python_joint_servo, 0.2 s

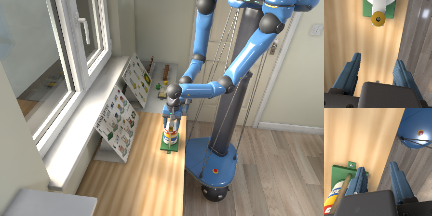R joints -30 -9 103 0 -94 140, 340 -67 133, 0 0 -100, -94 34 0, 40. L joints -13 28 75 0 -104 -129, 588 96 249, 0 0 -100, -62 79 0, 56. Torso joints 830. Base. Camera 1231 756 1076, -52 -60 -61, -78 63 4
right.servo_j([-0.519, -0.160, 1.803, 0.000, -1.640, 2.437])
right.gripper.move(0.040)
left.servo_j([-0.232, 0.496, 1.316, -0.001, -1.815, -2.244])
left.gripper.move(0.056)
torso.move(0.830)
base.move(0.000, 0.000, 0.000)

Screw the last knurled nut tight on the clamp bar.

right.servo_j([-0.519, -0.162, 1.806, 0.000, -1.640, 2.437])
left.servo_j([-0.184, 0.537, 1.227, -0.001, -1.766, -2.254])
